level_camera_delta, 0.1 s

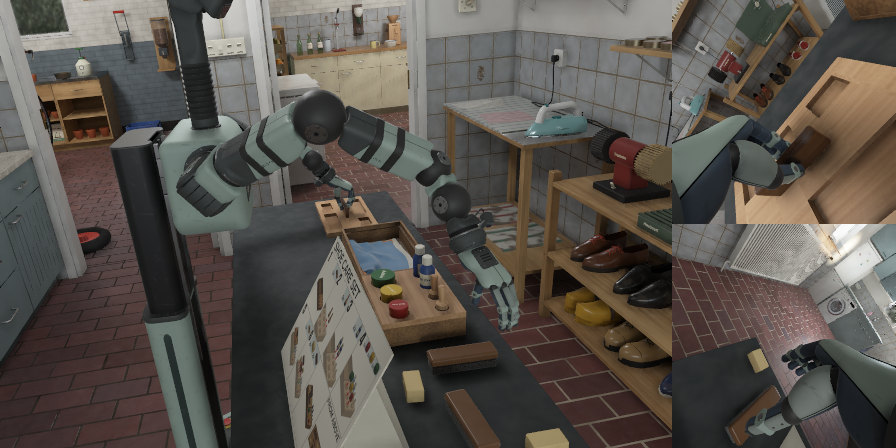R 233 529 817, 0 100 0, 48 0 -88, 76, tips 13 -5 105, 18 84 105, 3 84 105, -11 84 102. L -22 684 1774, 0 100 0, -99 0 -16, 7, tips 13 -28 105, 18 -47 107, 3 -48 105, -11 -47 103. Base. Camera 728, -3 39 92, 100 8 0

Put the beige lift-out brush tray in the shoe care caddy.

R500500500500500500501t500500500i500500500m500500500r500500500 L499501500500500500493t504465482i497524489m501509495r501506497 B500500500
